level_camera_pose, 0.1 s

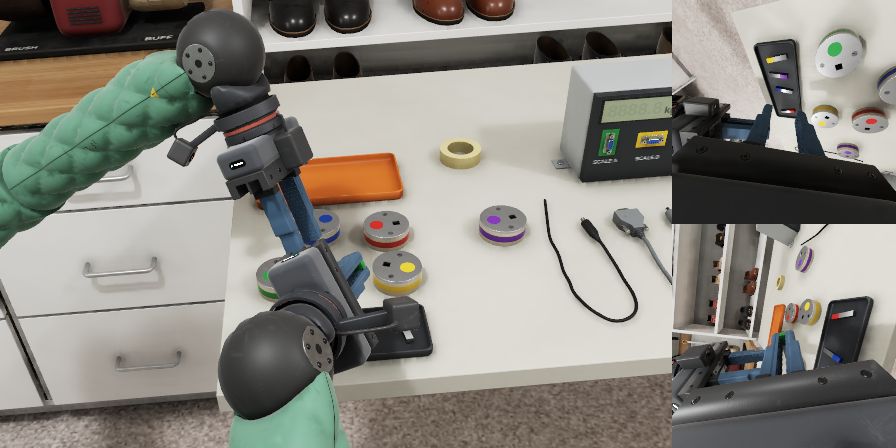R -8 476 571, 29 30 91, 42 81 -40, 7. L -62 469 619, 33 89 -32, 33 21 92, 33. Camera 585, -3 59 81, 100 5 0
R498619393529530591542581460007 L484617405533589468533521592033

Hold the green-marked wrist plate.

R498619393528529591544581461000 L481622410526594478538511592057
